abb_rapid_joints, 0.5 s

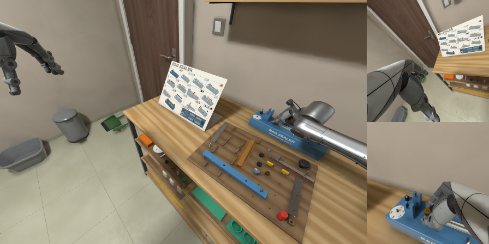R joints 39 68 -47 93 37 -48 98, 760 -454 82, 36 37 -86, 75 -66 3, 10, tips 16 32 134, 16 70 135, 7 47 75, -10 44 69. L joints 52 112 -18 131 102 -76 48, 472 399 414, 0 0 -100, -100 0 0, 104, tips 9 10 133, 25 -112 135, 6 -113 135, -11 -113 131. Torso joints 661. Base. Camera 138 5 569, 76 5 -65, 6 -100 0
T_ROB_R: MoveAbsJ [39.3,67.7,-46.8,93.5,37.4,-48.3,98.1], vmax, fine, tool0;
T_ROB_R: g_MoveTo 10.0;
T_ROB_R: Set_thumb [15.6,32.2,134.0];
T_ROB_R: Set_index [16.2,70.0,135.2];
T_ROB_R: Set_middle [6.8,46.9,75.5];
T_ROB_R: Set_ring [-10.5,44.0,69.2];
T_ROB_L: MoveAbsJ [52.5,112.1,-17.5,130.8,102.3,-75.8,48.1], vmax, fine, tool0;
T_ROB_L: g_MoveTo 103.7;
T_ROB_L: Set_thumb [8.8,10.0,133.1];
T_ROB_L: Set_index [24.9,-112.4,134.9];
T_ROB_L: Set_middle [6.5,-112.6,135.3];
T_ROB_L: Set_ring [-11.3,-113.3,131.3];
Set_torso [660.6];
Set_base [0.0,0.0,0.0];

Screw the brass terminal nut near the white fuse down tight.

T_ROB_R: MoveAbsJ [50.4,68.3,-49.2,73.0,102.2,-41.1,16.3], vmax, fine, tool0;
T_ROB_R: g_MoveTo 9.4;
T_ROB_R: Set_thumb [15.5,32.2,133.8];
T_ROB_R: Set_index [16.1,69.1,135.3];
T_ROB_R: Set_middle [6.9,46.8,78.4];
T_ROB_R: Set_ring [-10.5,43.7,70.6];
T_ROB_L: MoveAbsJ [52.5,111.8,-17.3,130.7,102.2,-76.2,48.2], vmax, fine, tool0;
Set_torso [659.8];
Set_base [0.0,-0.1,0.0];
